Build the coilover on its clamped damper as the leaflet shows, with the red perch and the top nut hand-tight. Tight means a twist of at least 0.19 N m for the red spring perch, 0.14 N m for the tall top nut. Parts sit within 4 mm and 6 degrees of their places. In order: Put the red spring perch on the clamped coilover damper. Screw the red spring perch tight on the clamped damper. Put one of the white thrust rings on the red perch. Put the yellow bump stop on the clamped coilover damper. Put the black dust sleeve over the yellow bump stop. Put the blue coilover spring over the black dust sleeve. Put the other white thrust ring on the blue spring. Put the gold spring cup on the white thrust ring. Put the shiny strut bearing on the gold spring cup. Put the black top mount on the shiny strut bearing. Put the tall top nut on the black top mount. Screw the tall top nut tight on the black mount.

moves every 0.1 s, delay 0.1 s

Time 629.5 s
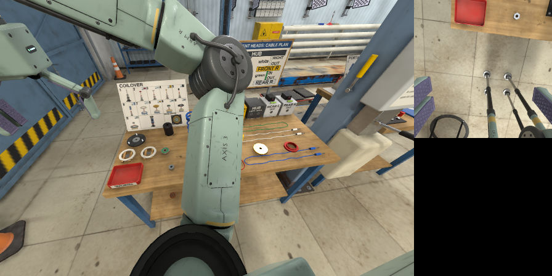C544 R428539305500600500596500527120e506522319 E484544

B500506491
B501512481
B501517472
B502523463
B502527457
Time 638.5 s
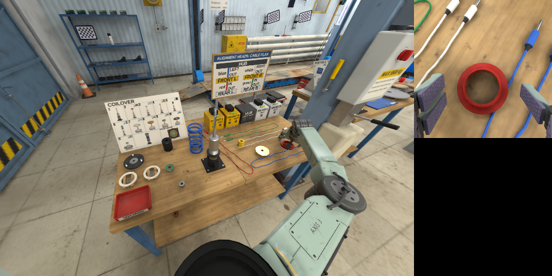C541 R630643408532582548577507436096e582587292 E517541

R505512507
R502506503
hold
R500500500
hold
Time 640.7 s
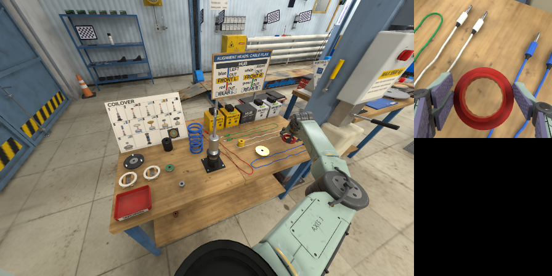C541 R626631409532581548577507436078e582583292 E517541

R462457487
R461458487
R461458487
R460457487
R460457487500501501500e500479495
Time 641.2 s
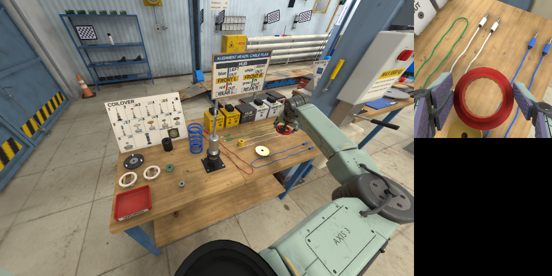C541 R606609402532581548577507436078e587570283 E517541

R459459487
R458461487
R456460486
R456462486
R454463486
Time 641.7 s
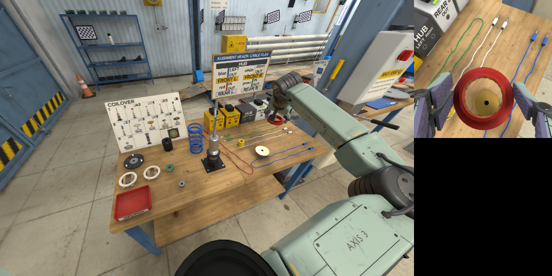C541 R585588395532581548576508436078e586559280 E517541

R453466486
R452467486
R452468487499501500500
R450469486e486479512
R449470486
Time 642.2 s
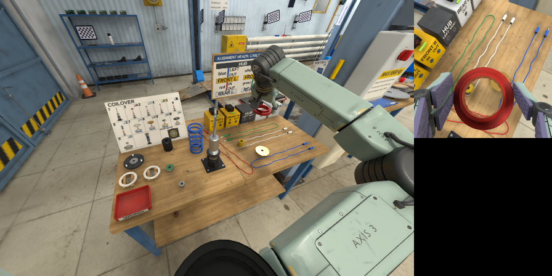C541 R561570388533581548576508435078e581546282 E517541

R450471486
R448472486
R449475486
R447480486
R445487486
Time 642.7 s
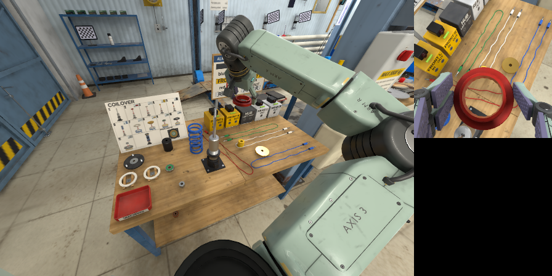C541 R535556381533582547576507435078e572535289 E517541

R449496488
R457503490
R472514494e490502513
R485527497
R494539499
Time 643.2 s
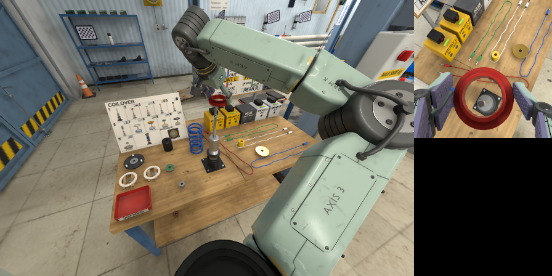C541 R511555376533581547576507435078e562528296 E517541

R499545500
R500547500
R500548500
R500547500
R500544500
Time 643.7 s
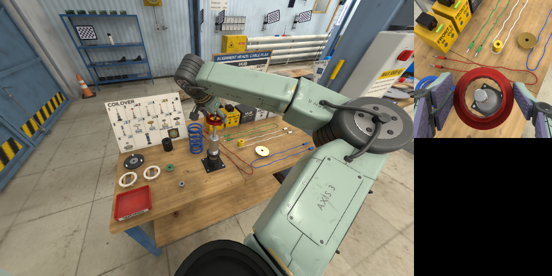C541 R510577375533582547575507435078e566537299 E517541

R500537499e505518506
R500524499
R499513500
R500505500
hold
